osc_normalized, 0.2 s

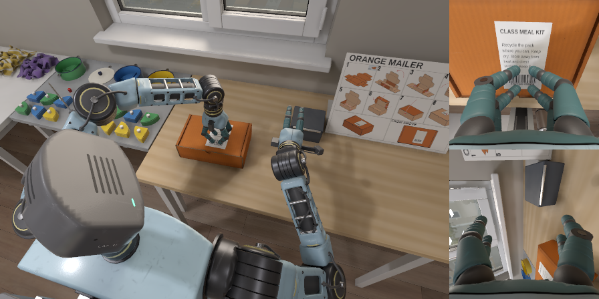R 546 -260 179, 90 2 -43, -43 -1 -91, 112, tips 18 -66 131, 19 66 131, -19 66 131, -19 -66 131. L 520 -11 100, 0 0 -100, 2 -100 0, 12, tips 18 14 131, 19 -14 131, -19 -14 131, -19 14 131. Base. Camera -9 -245 821, 54 22 -81, 28 -96 -7

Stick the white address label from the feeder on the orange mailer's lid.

[0.000, 0.000, 0.000, 0.000, 0.000, 0.000, -1.00, 0.000, 0.000, 0.000, 0.000, 0.000, 0.000, 0.000, 0.000, 0.000, 0.000, 0.000, 0.000, -0.003, 0.001, -0.048, 0.000, 0.000, 0.000, 0.79, 0.000, 0.000, 0.000, 0.000, 0.000, 0.000, 0.000, 0.000, 0.000, 0.000, 0.000, 0.000, 0.000, 0.000, 0.000]
